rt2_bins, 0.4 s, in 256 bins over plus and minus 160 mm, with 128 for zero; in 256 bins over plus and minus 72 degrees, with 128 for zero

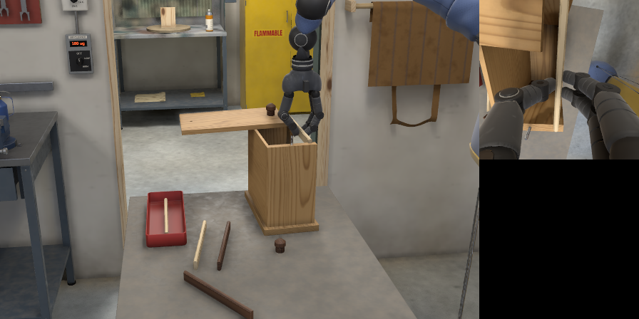R 630 -209 269, 0 -3 -100, -97 -26 1, 5, tips 0 -15 176, 15 12 178, -15 12 178. Base. Camera 668 1509 797, 8 -94 -34, -100 -8 -1

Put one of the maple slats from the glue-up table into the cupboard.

0 128 127 94 130 128 128 255 128 128 128 128 128 128 128 128 128 128 128 128
